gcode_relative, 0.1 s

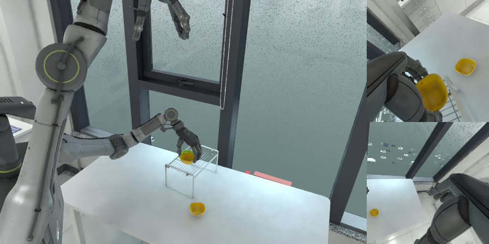R 510 73 938, 0 0 -100, 100 0 0, 114, tips 18 -13 147, 25 124 148, 5 125 149, -15 125 145, -33 123 122. L 733 433 228, -1 -1 -100, -67 74 0, 71, tips 18 -12 148, 25 -102 149, 5 -101 149, -14 -96 145, -33 -98 130. Camera 305 -759 1093, 28 84 -46, 95 -31 1

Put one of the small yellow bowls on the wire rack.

T1 G91 G1 X0.0 Y-0.1 Z0.0
T2 G91 G1 X0.7 Y0.2 Z-6.3 A-0.1 B0.1 C-0.6 S55.7
